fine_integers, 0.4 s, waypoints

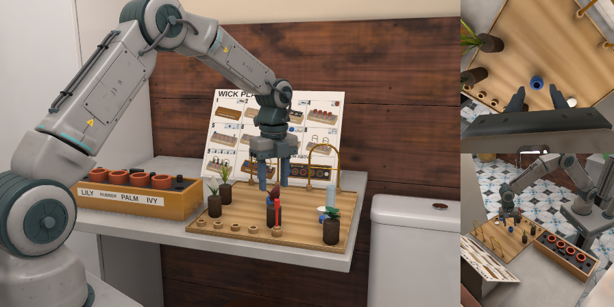R 642 -31 78, 0 0 -100, 92 -39 0, 51. Camera -190 -641 427, 72 65 -25, 67 -75 -2
64223,-3108,7765,-26161,-17375,-61,5050

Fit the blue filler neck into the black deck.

64180,-2996,7316,-26182,-17385,-87,5050
